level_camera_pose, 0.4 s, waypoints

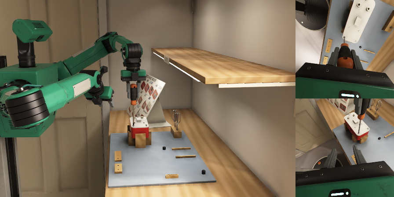R -185 325 1401, 20 64 74, 96 1 -27, 46. L -70 312 1518, 0 100 1, 97 0 24, 33. Base. Camera 577, 0 21 98, 100 1 0
R454581600520564574596501473046 L483578629500600501597500524033 B500500500

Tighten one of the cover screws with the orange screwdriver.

L483579629500600501575501434023
